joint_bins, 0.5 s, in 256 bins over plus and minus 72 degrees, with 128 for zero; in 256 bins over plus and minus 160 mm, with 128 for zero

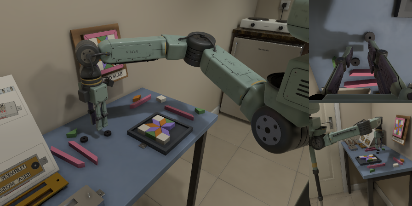R joints 14 105 -91 89 -75 90 147, 699 283 60, -1 -1 -100, -95 -31 1, 32. Torso joints 550. Base. Camera 71 487 486, 71 -51 -48, -58 -82 2

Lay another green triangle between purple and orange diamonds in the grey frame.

103 124 122 92 125 130 115 69 128 128 128 128
